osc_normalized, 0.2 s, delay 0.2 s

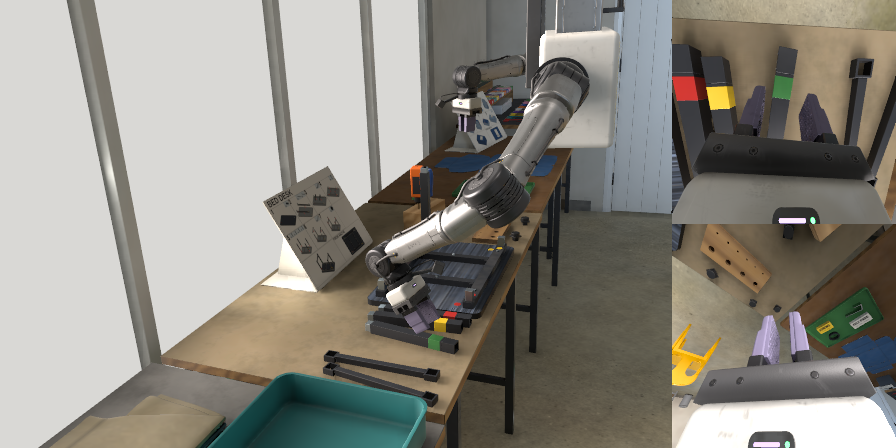R 330 -400 346, 0 0 -100, 72 -70 0, 16. L 319 493 62, -55 16 -82, 28 96 0, 44. Base. Camera 63 1776 754, 32 -89 -32, -95 -31 -8

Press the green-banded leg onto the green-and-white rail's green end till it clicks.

[0.000, 0.000, 0.000, 0.000, 0.000, 0.000, 0.65, 0.001, 0.001, -0.062, 0.000, 0.000, 0.000, 0.06, 0.000, 0.000, 0.000]
